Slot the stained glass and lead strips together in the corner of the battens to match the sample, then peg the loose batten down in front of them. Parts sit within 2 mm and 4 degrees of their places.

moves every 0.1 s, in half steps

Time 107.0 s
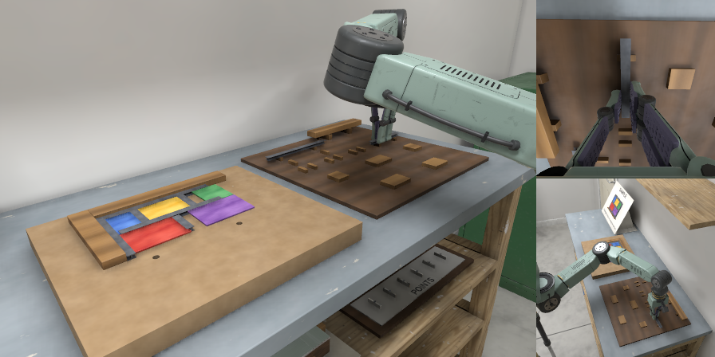C523 R566569481500600500563500423011e534517397

hold
hold
hold
R500490500
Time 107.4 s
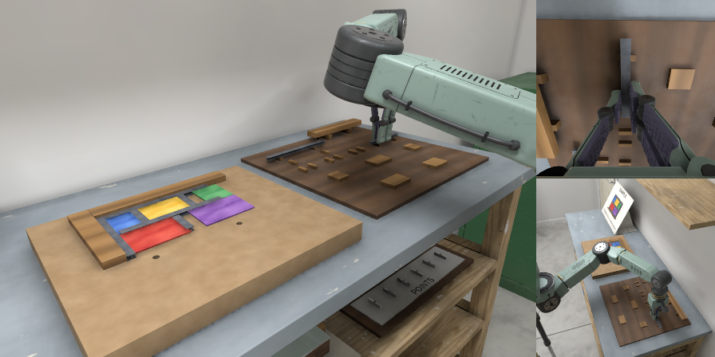C523 R566569481500600500563500423011e534517397

R500470500500498500500
R497452494502490501500
R488438484507480504500
R476440473513474505500
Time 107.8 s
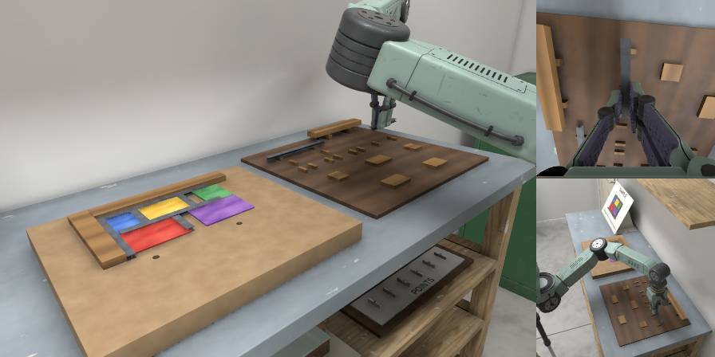C523 R564557478498600504571504430011e534512394

R470452460518472505500
R465468453520472505500e469492421
R460480450522474506500e463518419
R455490445521474507500e466520414
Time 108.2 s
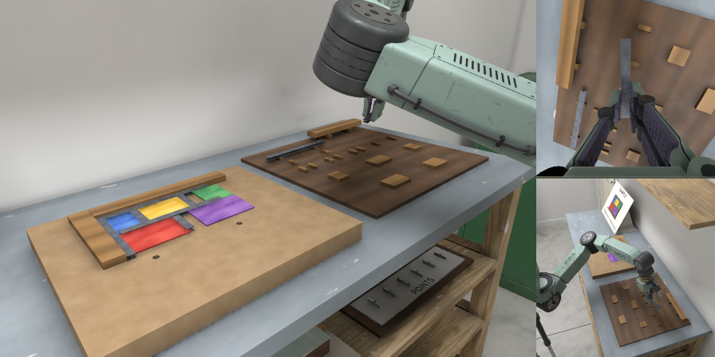C523 R556551468491598520584518448011e528510377

R455496442521472507500
R453498441518470505500
R449500437512470502500
R443502434507468499500
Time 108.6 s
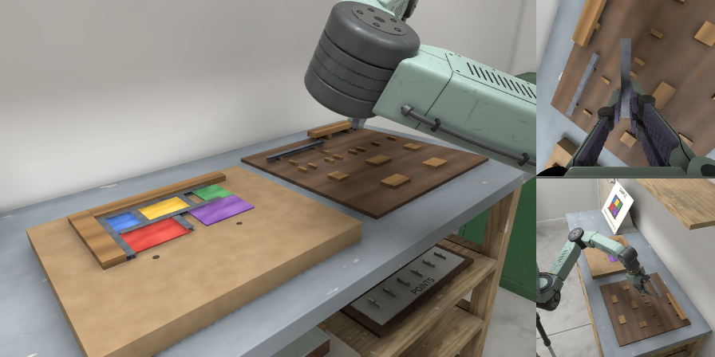C523 R545551454482594529592526471011e524511357

R441500430504466497500
R441500430502464497500
R441500430502464497500
R441500430502464497500
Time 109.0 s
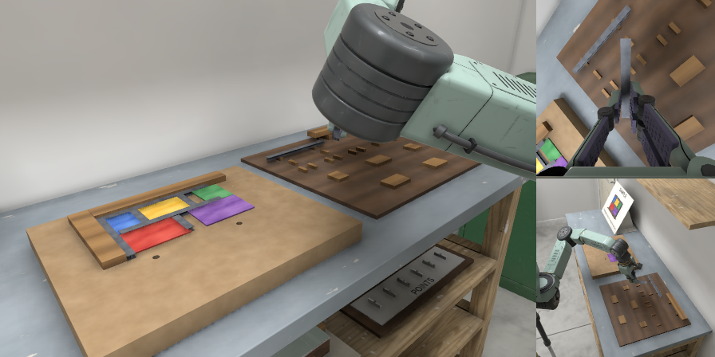C523 R532551438477594526597524498011e524512339

R441500430500466496500
R441500430500466496500
R439500429502464497500
R441500430503464499500
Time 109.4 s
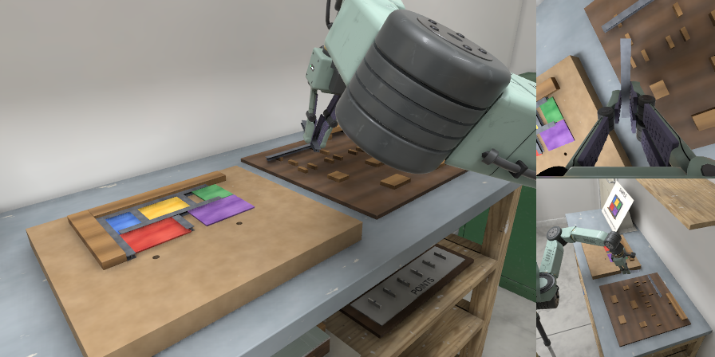C523 R520551425475594521596521521011e527514324

R441502430503464499500
R439504429503464499500
R441506430503466499500e520516449
R445506435503466499500
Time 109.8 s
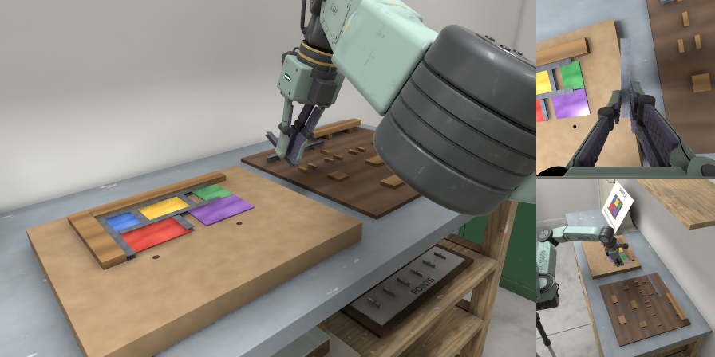C523 R506552407470594516585519549011e532516312

R447508440503468499500
R457508450503474499500
R470508464503482499500
R482504479502490501500
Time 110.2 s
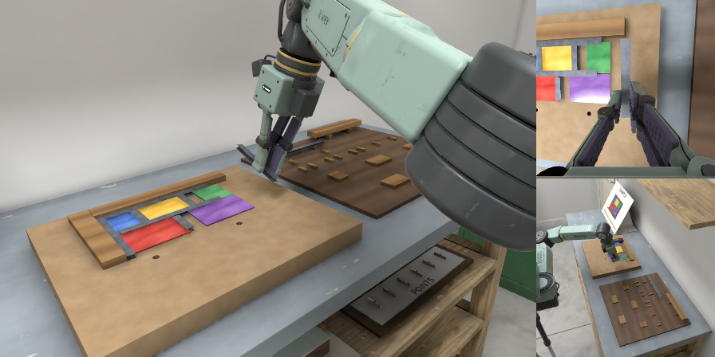C523 R497554397469594513575517564011e536518305

hold
hold
hold
hold
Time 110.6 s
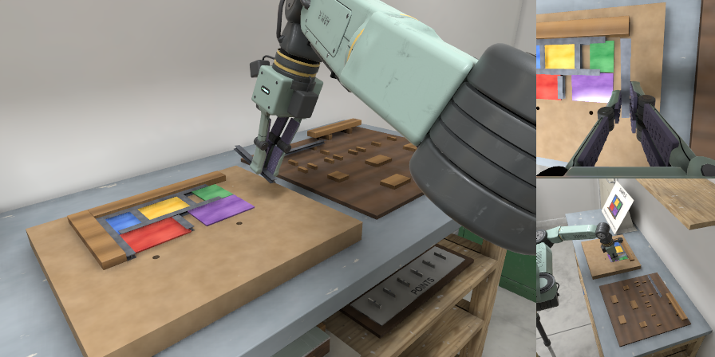C523 R497554397468594513575517564011e536518304

R494510503495500488500
R485520506490500476500
R479530509489500471500
R479530509487500470500
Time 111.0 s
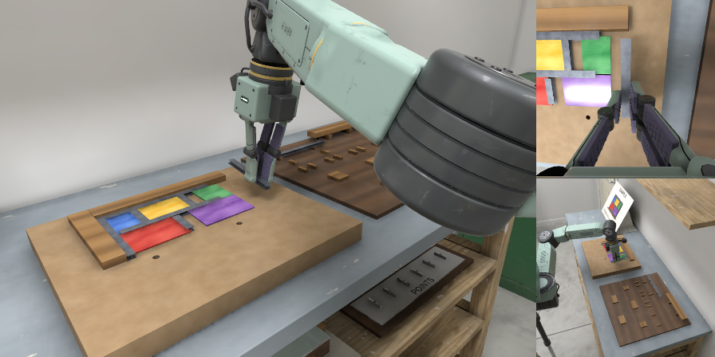C523 R493558398486599506577507563011e532519310

R485526506488500473500
R491524504491500479500
R496524503495500488500
R500522500
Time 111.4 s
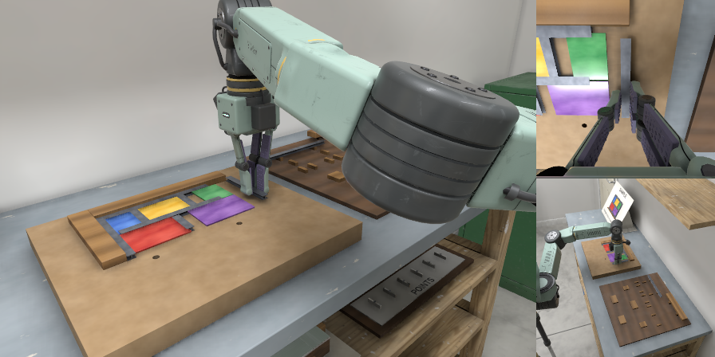C523 R492564399499600500578500563011e527521318

R500514500498500499500
hold
hold
hold
R500500500501500498510
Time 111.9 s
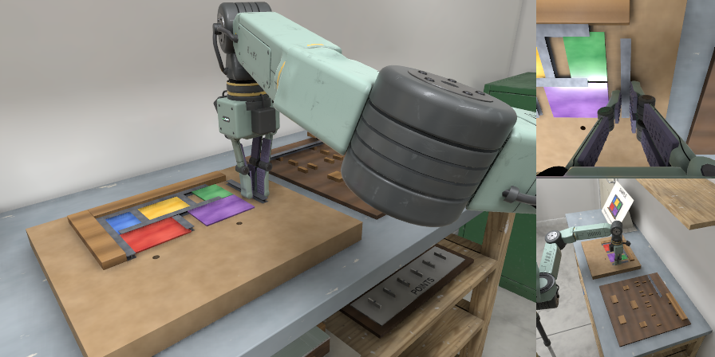C523 R492565399500600500578500563011e527522318

R500500500501500498507
hold
hold
R500500500495500504500
